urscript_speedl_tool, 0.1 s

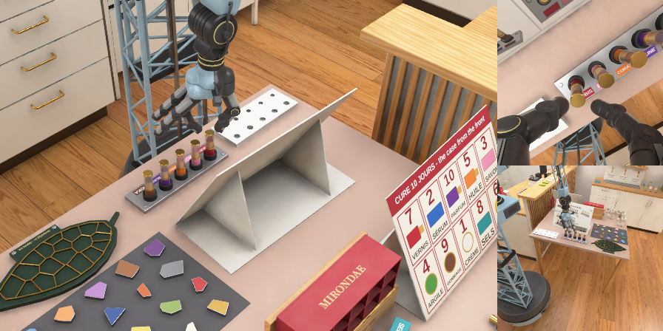R -78 1019 1252, -5 100 -2, -99 -6 -16, 28, tips 0 -27 176, 30 121 160, 0 24 178, -30 123 159. Base. Camera 1982, 1 68 74, 100 -2 0

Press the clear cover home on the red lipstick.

speedl(in_tool([-0.001, 0.071, -0.018, 0.00, 0.00, 0.00]), a=5)
rq_move(209)
set_thumb([0.000, 0.000, 0.000])
set_index([0.000, 0.000, 0.000])
set_middle([0.000, 0.000, 0.000])
set_ring([0.000, 0.000, 0.000])
set_base([0.000, 0.000, 0.00])
